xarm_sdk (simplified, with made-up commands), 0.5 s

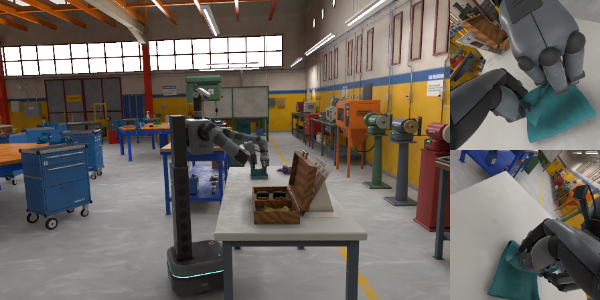R 480 6 882, 12 -4 -99, 46 89 2, 0, tips 16 42 121, 24 57 125, 6 53 123, -14 43 56. L 567 -18 870, -1 -3 -100, 22 97 -3, 0, tips 18 -42 121, 25 -58 124, 6 -56 124, -14 -42 56. Base. Camera -480 -2454 1429, 28 95 -15, 96 -29 -3
right.set_servo_cartesian([480.4, 5.9, 881.5, 178.6, 7.2, 152.6])
right.set_gripper_position(0)
right.move_thumb(16.2, 42.1, 121.5)
right.move_index(24.4, 57.3, 124.7)
right.move_middle(5.6, 53.5, 123.1)
right.move_ring(-13.5, 42.6, 56.4)
left.set_servo_cartesian([567.5, -17.6, 870.1, -178.2, 0.0, 167.0])
left.set_gripper_position(0)
left.move_thumb(18.0, -42.4, 121.0)
left.move_index(24.5, -58.4, 124.5)
left.move_middle(5.6, -56.1, 123.6)
left.move_ring(-13.5, -42.5, 56.4)
base.move(0.0, 0.0, 0.0)

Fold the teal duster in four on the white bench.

right.set_servo_cartesian([467.3, -19.6, 852.6, 178.8, 7.1, 152.6])
right.move_thumb(19.8, 61.8, 112.6)
right.move_index(23.5, 44.6, 119.2)
right.move_middle(5.6, 44.6, 118.3)
right.move_ring(-13.4, 42.5, 56.5)
left.set_servo_cartesian([556.7, -38.3, 848.1, -177.5, 0.0, 167.8])
left.move_thumb(20.1, -60.4, 112.9)
left.move_index(23.5, -45.4, 119.4)
left.move_middle(5.6, -46.7, 118.7)
left.move_ring(-13.3, -42.1, 56.6)
base.move(0.1, 0.0, 0.0)
